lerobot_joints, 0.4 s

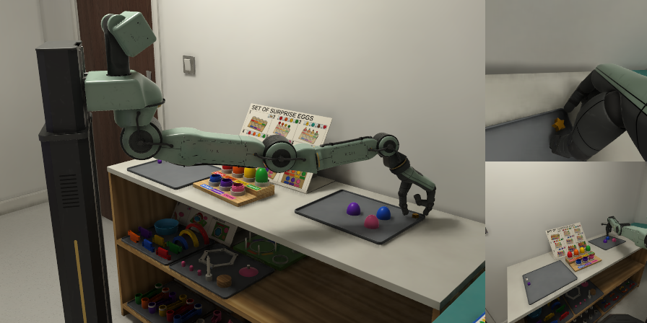R joints 5 74 24 -8 -62 13, 946 -74 791, 0 0 -100, 96 -28 0, 27, tips 19 24 149, 19 89 150, 8 52 90, -13 48 80. Torso joints 367. Camera 45 -1455 1468, 21 93 -31, 97 -23 -1
{"j1.pos": 4.6, "j2.pos": 74.2, "j3.pos": 24.1, "j4.pos": -7.7, "j5.pos": -62.0, "j6.pos": 12.9, "grip.pos": 24, "thumb_x.pos": 19.3, "thumb_y.pos": 24.2, "thumb_z.pos": 148.8, "index_x.pos": 19.2, "index_y.pos": 89.2, "index_z.pos": 149.6, "middle_x.pos": 8.2, "middle_y.pos": 52.2, "middle_z.pos": 89.9, "ring_x.pos": -13.5, "ring_y.pos": 48.2, "ring_z.pos": 79.8, "t1.pos": 366.6}

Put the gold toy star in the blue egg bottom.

{"j1.pos": 4.5, "j2.pos": 74.3, "j3.pos": 22.9, "j4.pos": -7.8, "j5.pos": -61.0, "j6.pos": 13.1, "grip.pos": 16, "thumb_x.pos": 19.4, "thumb_y.pos": 30.6, "thumb_z.pos": 148.8, "index_x.pos": 19.2, "index_y.pos": 84.5, "index_z.pos": 149.6, "middle_x.pos": 8.2, "middle_y.pos": 52.2, "middle_z.pos": 89.1, "ring_x.pos": -13.4, "ring_y.pos": 48.1, "ring_z.pos": 79.2, "t1.pos": 366.5}
